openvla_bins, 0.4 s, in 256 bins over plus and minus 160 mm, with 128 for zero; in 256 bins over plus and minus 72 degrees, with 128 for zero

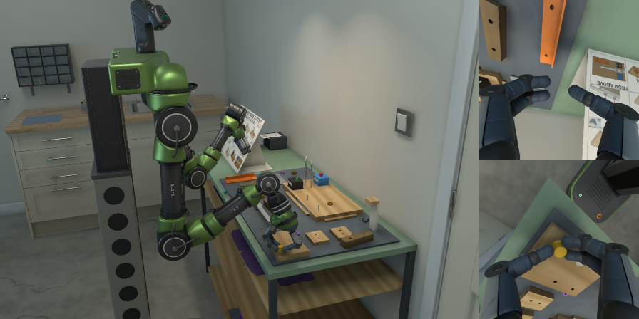R 134 299 1360, -7 92 39, -87 -25 43, 11, tips 0 -16 129, 12 11 131, -12 14 131. L 22 -34 1993, 29 87 40, -39 -28 88, 25, tips 0 22 130, 12 -20 130, -12 -20 131. Base. Camera 778, -3 -94 -34

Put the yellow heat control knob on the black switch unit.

133 112 126 128 128 128 0 128 128 128 128 128 128 128 128 128 128 128 128 128 128 128 50 128 128 128 128 128 128 128 128 128 128 128 128
